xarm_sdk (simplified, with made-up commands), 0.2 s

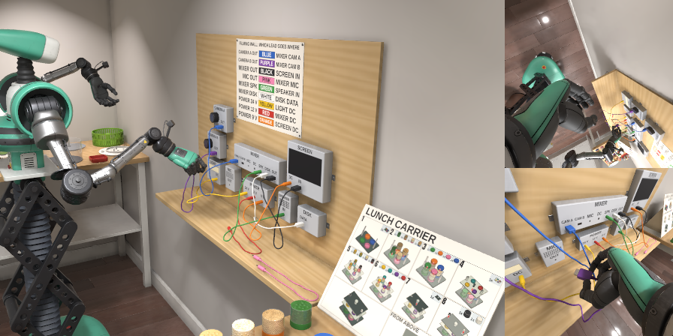R 511 -352 188, 46 24 -85, 56 -83 6, 7, tips 19 31 107, 18 63 108, 7 45 63, -10 43 56, -22 42 51. L 406 253 408, 35 -91 -21, -10 -25 96, 20, tips 15 -29 124, 21 -64 125, 4 -65 125, -12 -65 122, -28 -67 109. Base. Camera -285 -2025 737, 51 82 -28, 85 -53 1
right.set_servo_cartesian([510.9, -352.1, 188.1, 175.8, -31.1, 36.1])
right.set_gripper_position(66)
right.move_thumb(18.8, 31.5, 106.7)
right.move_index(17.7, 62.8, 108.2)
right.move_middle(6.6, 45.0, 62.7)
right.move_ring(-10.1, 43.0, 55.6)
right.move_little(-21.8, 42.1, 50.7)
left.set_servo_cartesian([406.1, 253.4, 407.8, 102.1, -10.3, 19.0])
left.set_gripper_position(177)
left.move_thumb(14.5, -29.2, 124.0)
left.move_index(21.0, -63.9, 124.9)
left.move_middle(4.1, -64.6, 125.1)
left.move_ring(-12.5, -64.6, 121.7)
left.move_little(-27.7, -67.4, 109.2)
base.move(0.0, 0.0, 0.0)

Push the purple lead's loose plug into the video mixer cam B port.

right.set_servo_cartesian([511.9, -398.4, 215.8, 175.0, -30.9, 27.0])
right.set_gripper_position(0)
right.move_thumb(20.6, 55.2, 92.5)
right.move_index(22.7, 40.7, 93.1)
right.move_middle(6.7, 45.0, 62.6)
right.move_ring(-10.2, 43.3, 55.4)
right.move_little(-21.4, 42.1, 50.7)
left.set_servo_cartesian([406.2, 253.2, 407.8, 102.1, -10.2, 19.0])
left.set_gripper_position(180)
left.move_thumb(14.6, -29.0, 124.0)
left.move_index(21.0, -64.0, 124.9)
left.move_little(-27.6, -67.2, 109.2)
